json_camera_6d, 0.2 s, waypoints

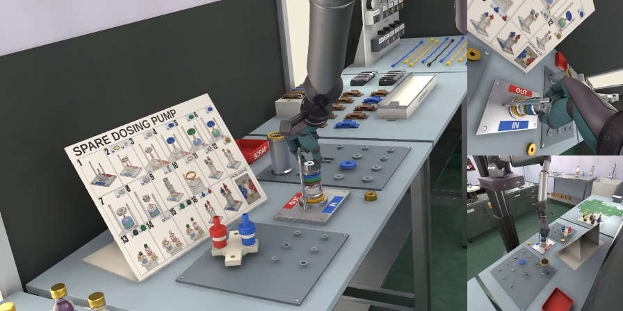R 173 17 1297, 37 80 47, -60 -19 78, 11, tips 11 28 124, 15 65 125, 6 43 69, -10 40 61, -21 39 56. Base. Camera 1369, -13 -94 -32
{"arm": {"position": [0.173, 0.017, 1.297], "rotation": [-0.712, 0.571, -0.408, -0.597, -0.187, 0.780], "gripper": 0.011, "thumb": [0.011, 0.028, 0.124], "index": [0.015, 0.065, 0.125], "middle": [0.006, 0.043, 0.069], "ring": [-0.010, 0.040, 0.061], "little": [-0.021, 0.039, 0.056]}, "base": [0.000, 0.000, 0.000]}

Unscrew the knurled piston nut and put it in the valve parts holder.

{"arm": {"position": [0.172, 0.017, 1.295], "rotation": [-0.595, 0.586, -0.551, -0.737, -0.122, 0.665], "gripper": 0.000, "thumb": [0.016, 0.039, 0.121], "index": [0.017, 0.052, 0.121], "middle": [0.006, 0.043, 0.067], "ring": [-0.010, 0.040, 0.059], "little": [-0.021, 0.039, 0.054]}, "base": [0.000, 0.000, 0.001]}
